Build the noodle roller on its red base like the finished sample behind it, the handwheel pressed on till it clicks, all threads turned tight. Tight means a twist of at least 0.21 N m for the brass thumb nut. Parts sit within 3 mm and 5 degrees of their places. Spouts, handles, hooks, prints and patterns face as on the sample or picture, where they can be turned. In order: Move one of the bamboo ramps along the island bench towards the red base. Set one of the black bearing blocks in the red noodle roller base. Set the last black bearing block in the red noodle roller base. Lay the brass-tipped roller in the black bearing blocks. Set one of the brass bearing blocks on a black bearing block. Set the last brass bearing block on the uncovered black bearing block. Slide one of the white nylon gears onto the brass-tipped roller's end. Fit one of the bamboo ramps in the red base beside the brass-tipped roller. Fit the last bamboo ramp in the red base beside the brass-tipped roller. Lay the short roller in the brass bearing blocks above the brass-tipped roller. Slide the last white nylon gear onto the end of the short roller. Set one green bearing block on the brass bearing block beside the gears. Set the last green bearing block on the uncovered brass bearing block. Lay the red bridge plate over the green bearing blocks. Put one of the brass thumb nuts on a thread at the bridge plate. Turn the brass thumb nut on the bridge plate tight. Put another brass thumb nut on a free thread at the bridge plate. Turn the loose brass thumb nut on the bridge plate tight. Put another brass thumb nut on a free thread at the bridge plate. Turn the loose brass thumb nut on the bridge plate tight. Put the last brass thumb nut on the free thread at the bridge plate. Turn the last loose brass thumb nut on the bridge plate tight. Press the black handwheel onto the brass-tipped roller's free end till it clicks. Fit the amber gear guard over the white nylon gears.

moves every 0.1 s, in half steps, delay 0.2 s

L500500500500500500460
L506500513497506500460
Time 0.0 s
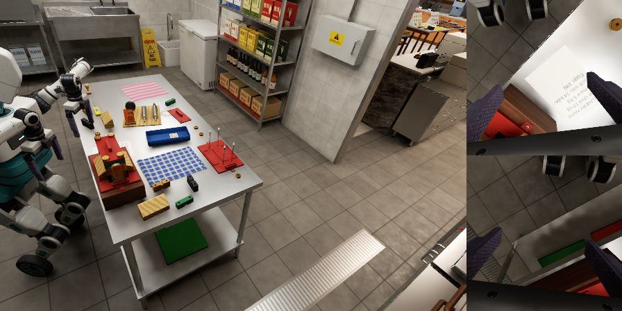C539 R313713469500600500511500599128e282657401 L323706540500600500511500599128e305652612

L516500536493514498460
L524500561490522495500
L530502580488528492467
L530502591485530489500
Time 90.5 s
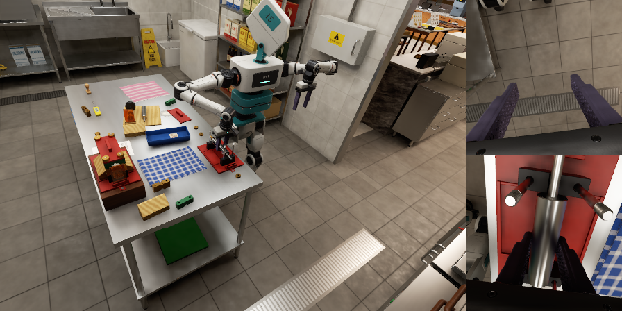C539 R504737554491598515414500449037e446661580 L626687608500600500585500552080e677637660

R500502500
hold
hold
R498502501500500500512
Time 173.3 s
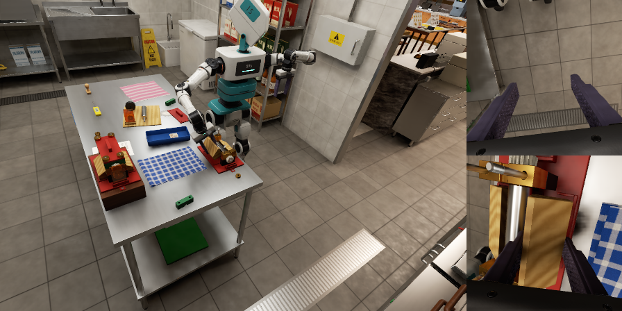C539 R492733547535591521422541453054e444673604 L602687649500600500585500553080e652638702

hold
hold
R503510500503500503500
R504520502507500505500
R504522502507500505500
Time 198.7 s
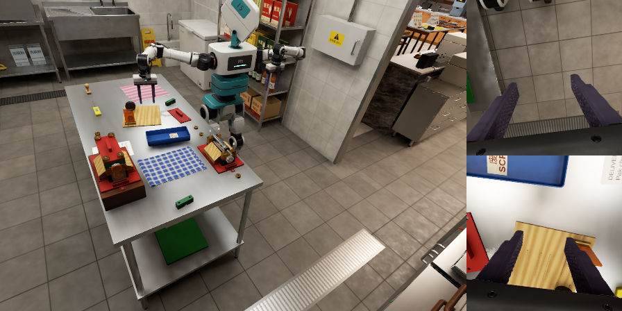C539 R382701616496600507405498469064e393641686 L588687671500600500585500552080e639638723

R406502551507506502500e500498506
R408510549508506501500e500502497
R415524546508504501500e498508486
R440558532507504502500
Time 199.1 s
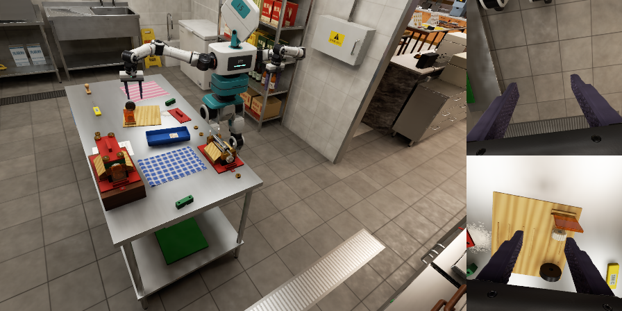C539 R361701627496599512404499473064e393641688 L588687671500600500585500552080e639638723

R466588516
R486602505
R496600501
R502584499
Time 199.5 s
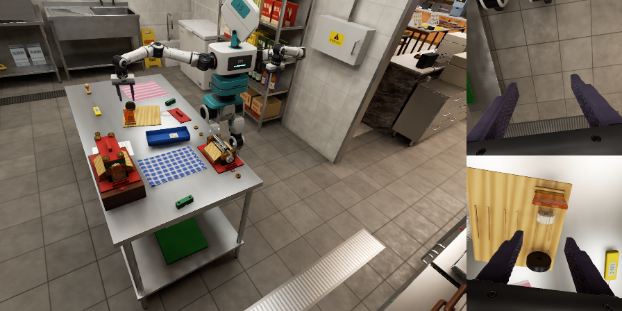C539 R349716633496599516403500475064e392646686 L588687671500600500585500552080e639638723

R502562499e497524497
R502534499
hold
hold
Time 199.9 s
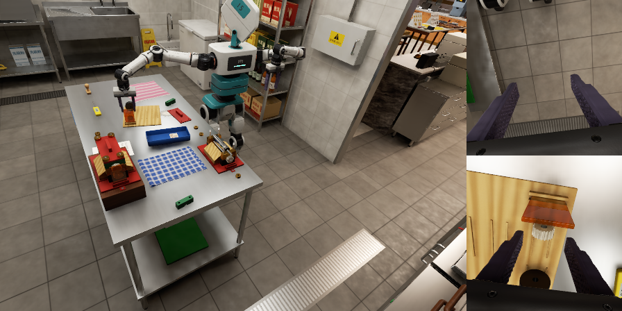C539 R349731633496599516403500475064e391650685 L588687671500600500585500552080e639638723

hold
R500518503
R500536506500502500500
R500546506
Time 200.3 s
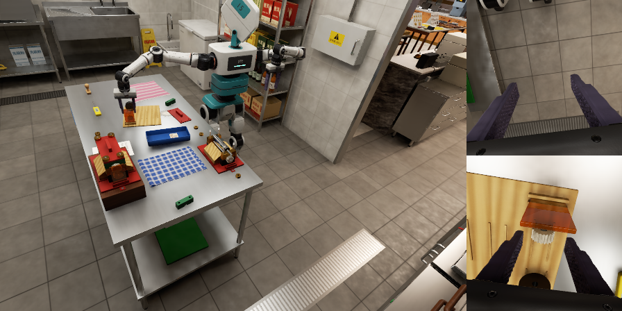C539 R350733633496599516403500475064e391651685 L588687671500600500585500552080e639638723

R498546507
R498538507
R500528506
R501516502
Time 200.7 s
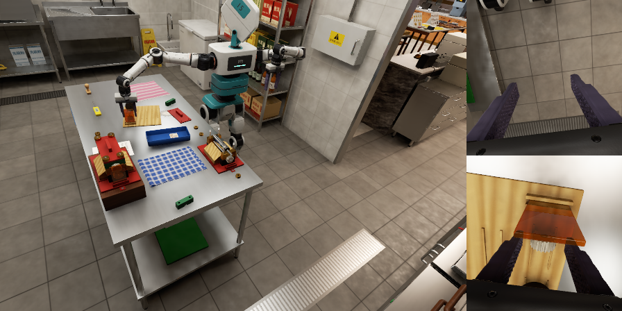C539 R349743635496599516403500476064e391653684 L588687671500600500585500552080e639638723

hold
hold
R500498500501500502460
R498498501501500502460
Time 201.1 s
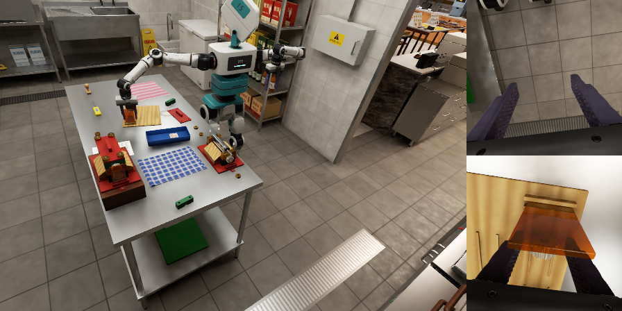C539 R349746635496599516403500476064e391654683 L588687671500600500585500552080e639638723

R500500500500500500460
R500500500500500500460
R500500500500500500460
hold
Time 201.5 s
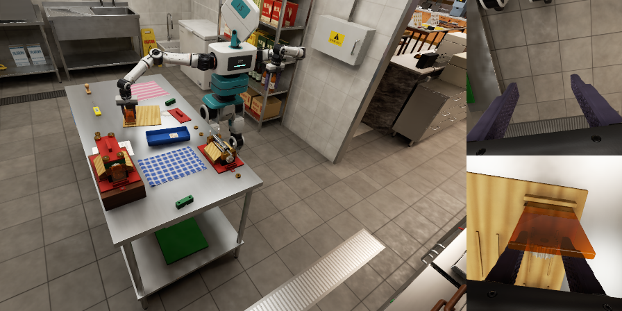C539 R349746635495598517403499476041e391654683 L588687671500600500585500552080e639638723

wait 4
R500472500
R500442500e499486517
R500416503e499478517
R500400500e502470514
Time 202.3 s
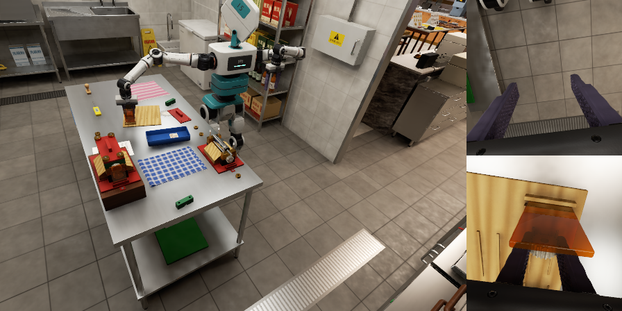C539 R349741635495598517403499476037e391652685 L588687670500600500585500552080e639638722

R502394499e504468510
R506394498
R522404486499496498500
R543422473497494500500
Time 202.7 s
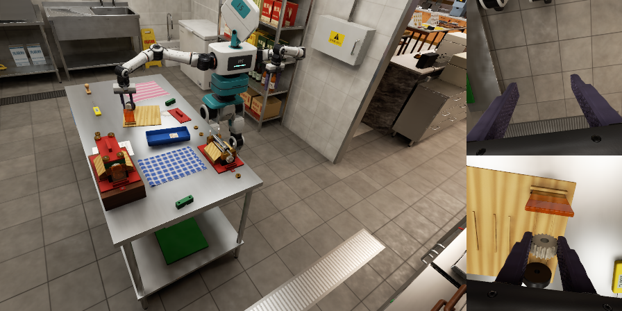C539 R349719635495599516403499476038e392645688 L588687671500600500585500552080e639638723

R566454457497492500500
R585486449496492498500e500502497
R597502449495490497500
R599502455495490497500
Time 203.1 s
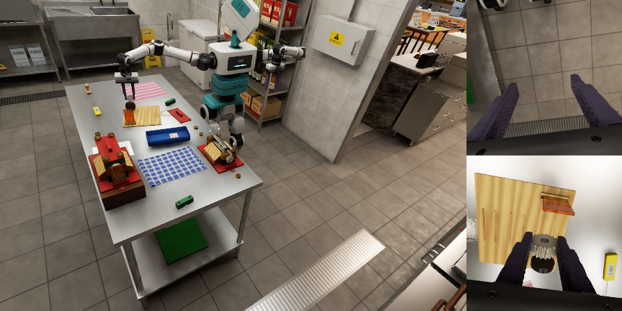C539 R361705628494599514404498471037e392641688 L588687671500600500585500552080e639638723

R602500461497492497500
R603500465499494496500
R605502471499494496500
R606502476500492497500e500512473
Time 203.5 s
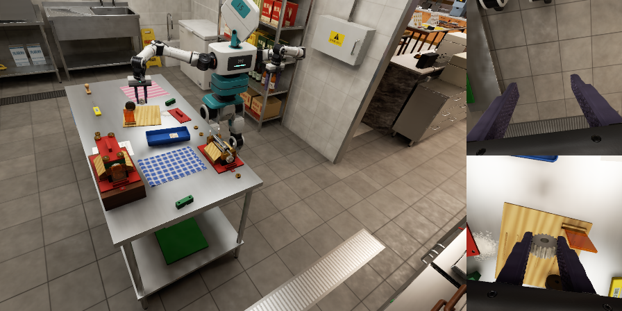C539 R383706619494599510406498465037e393641686 L588687671500600500585500552080e639638723

R606500481502492496500e501518467
R607500483502494496500
R607500488502494496500
R608500496499494496500
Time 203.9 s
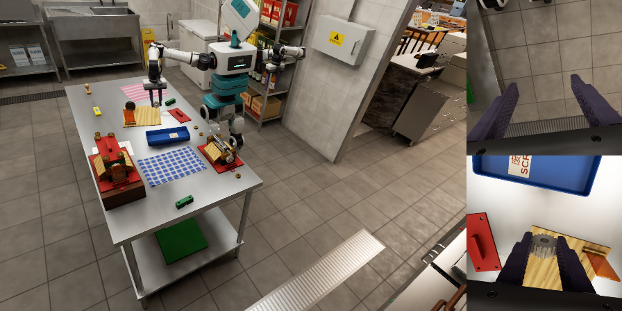C539 R404706614495599510408500460037e393643681 L588687671500600500585500552080e639638723

R608500501499494496500
R607500504499494496500
R608500511500494497500
R607500518502494499500
